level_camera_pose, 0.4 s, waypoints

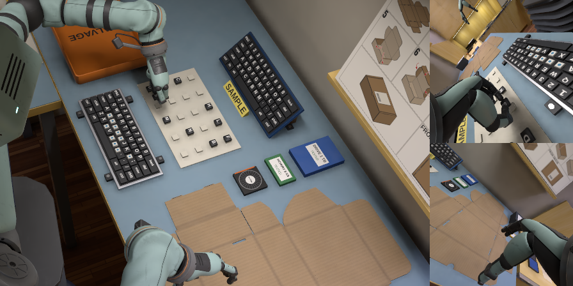R 61 1190 571, 0 100 0, 97 0 26, 81, tips 13 -10 103, 18 89 104, 3 90 105. L -45 1357 1140, 1 100 1, -43 0 90, 6, tips 15 -25 91, 15 -50 91, 5 -37 57. Base. Camera 1393, 6 80 60, 100 -7 0
R515798393500600500597500526081t500500500i500500500m500500500 L489839535501600501457500590006t500500500i500500500m500500500 B500500500

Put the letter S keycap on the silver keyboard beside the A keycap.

L471839527500600499456501590003t500498498i500502499m500501500 B501501500
